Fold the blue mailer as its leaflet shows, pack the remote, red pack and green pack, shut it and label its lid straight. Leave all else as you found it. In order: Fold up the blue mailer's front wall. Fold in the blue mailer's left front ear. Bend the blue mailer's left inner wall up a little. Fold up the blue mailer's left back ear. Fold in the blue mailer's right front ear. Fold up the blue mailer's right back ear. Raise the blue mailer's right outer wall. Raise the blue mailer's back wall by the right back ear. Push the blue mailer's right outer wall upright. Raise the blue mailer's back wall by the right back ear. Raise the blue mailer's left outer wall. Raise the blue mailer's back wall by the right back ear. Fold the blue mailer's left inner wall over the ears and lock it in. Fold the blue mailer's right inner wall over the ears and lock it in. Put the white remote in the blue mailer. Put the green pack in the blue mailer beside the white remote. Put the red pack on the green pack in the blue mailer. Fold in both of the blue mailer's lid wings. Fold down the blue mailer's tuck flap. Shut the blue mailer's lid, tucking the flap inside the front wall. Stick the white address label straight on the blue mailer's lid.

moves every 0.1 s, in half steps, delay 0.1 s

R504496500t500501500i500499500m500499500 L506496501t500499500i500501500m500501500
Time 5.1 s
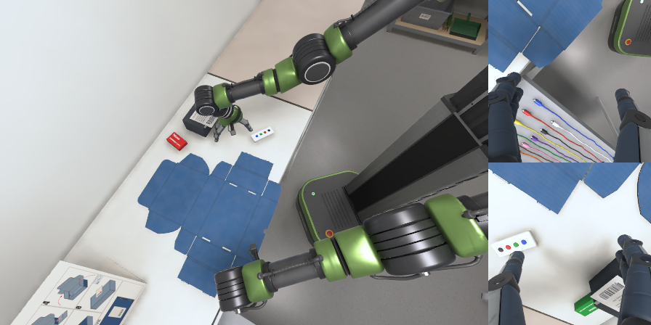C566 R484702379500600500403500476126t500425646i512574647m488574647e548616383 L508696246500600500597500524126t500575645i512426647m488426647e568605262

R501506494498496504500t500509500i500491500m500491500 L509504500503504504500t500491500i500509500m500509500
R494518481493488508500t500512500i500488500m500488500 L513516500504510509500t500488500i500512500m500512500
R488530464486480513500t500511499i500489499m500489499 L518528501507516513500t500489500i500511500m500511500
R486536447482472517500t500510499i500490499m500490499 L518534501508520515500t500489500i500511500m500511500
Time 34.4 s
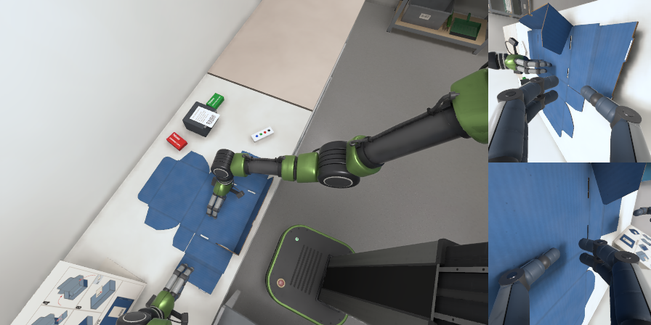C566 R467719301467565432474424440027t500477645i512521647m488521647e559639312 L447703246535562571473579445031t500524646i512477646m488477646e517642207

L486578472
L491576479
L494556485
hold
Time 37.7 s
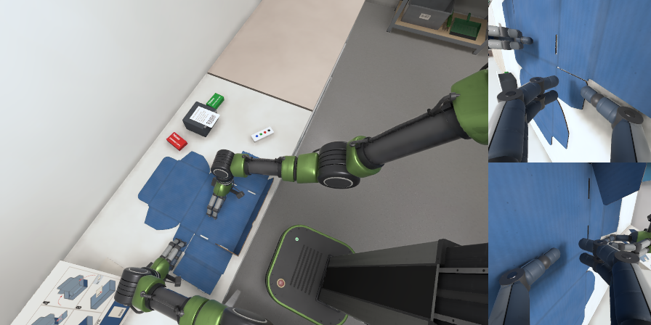C566 R467719300467565432474424440026t500478645i512521647m488521647e559639312 L436719268532568566470574439031t500525645i512477646m488477646e497630220

hold
Lt500501502
Lt500500502
hold
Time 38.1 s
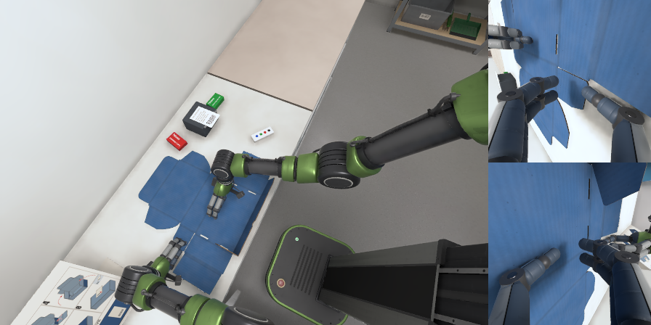C566 R467719301468566432473424440026t500478645i512521647m488521647e559639312 L436719268532568566470573439032t500526645i512477646m488477646e497630220

L513508514
L513498514
L513486514
L514478517t500499501
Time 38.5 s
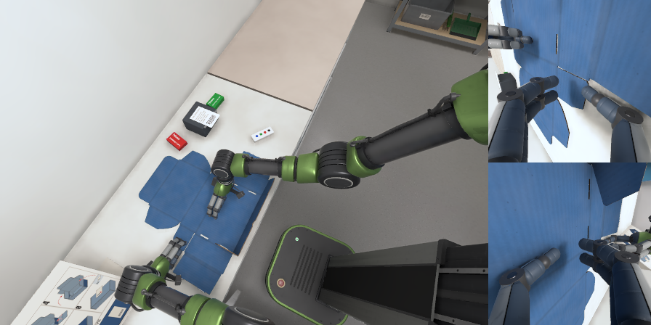C566 R467719301468566432473425440026t500478645i512521647m488521647e559639312 L436719269532568566469573439033t500527646i512477646m488477646e497631220

L514474517t500496500
L514470517t500492499
L514470517t500488498
L515472522t500486498
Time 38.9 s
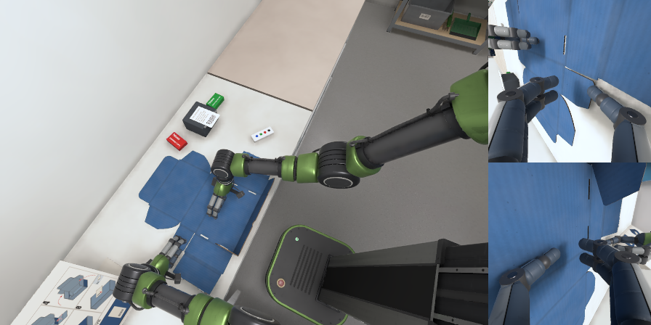C566 R467719301468566432473424440026t500478645i512521647m488521647e559639312 L436715270532568566469573439041t500534647i512477646m488477646e500633220

L518474526t500484497
L520476529t500483497
L521478532t500483497
L523482533t500486497
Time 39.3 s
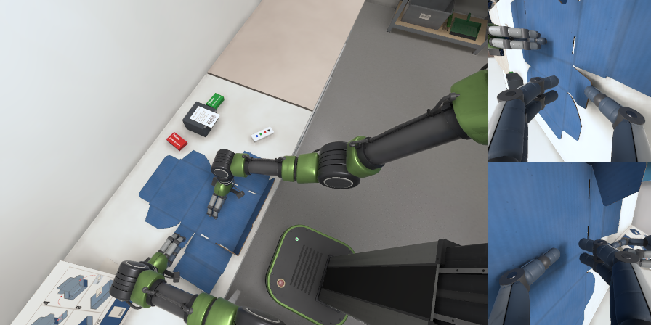C566 R467719301468566432473425440027t500477645i512521647m488521647e559639312 L437709271532569565469573439034t500528646i512477646m488477646e503634219

L525486538t500493499
L526490548507500495500t500501501
L528494561511502492500t500508503
L530504575511502492500t500513505
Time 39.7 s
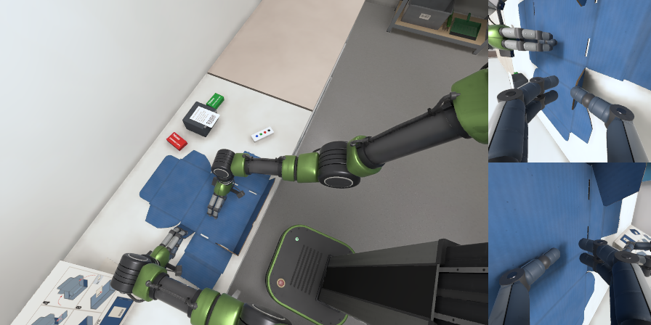C566 R467719301468565432473424440027t500478645i512521647m488521647e559639312 L440706276532567566470574440015t500509641i512477646m488477646e505635220

L527518585510500494500t500517506
L524536590t500521508
L520540588504498500500t500514503
L521548575504496502500
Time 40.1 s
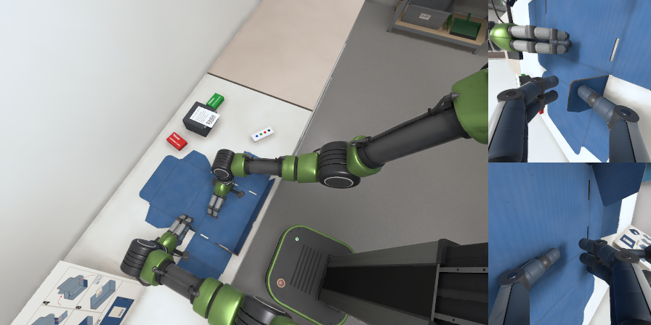C566 R467719301468565432473424440026t500478645i512521647m488521647e559639312 L444707289535563569472578444029t500523646i512477646m488477646e504634225

L521552557503496504500
L515542535
L508526518501498503500t500499500
hold
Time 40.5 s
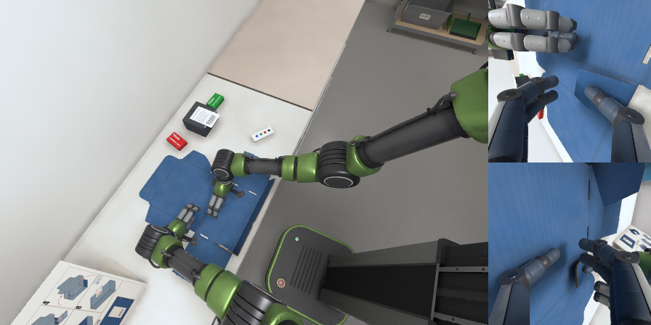C566 R467719301468565431473424441026t500478645i512521647m488521647e559639312 L447714299533562571472578445037t500530647i512477646m488477646e502631230

Lt500498500
hold
Lt500499499
Lt500499499
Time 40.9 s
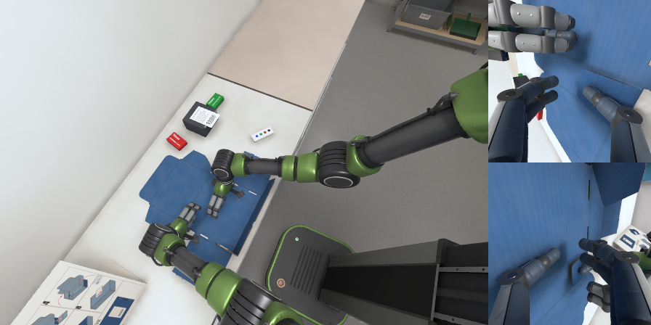C566 R467719301468565431473424440026t500478645i512521647m488521647e559639312 L448716300532562571472578444033t500527646i512477646m488477646e502631231

Lt500499499
Lt500499500
Lt500499500
hold
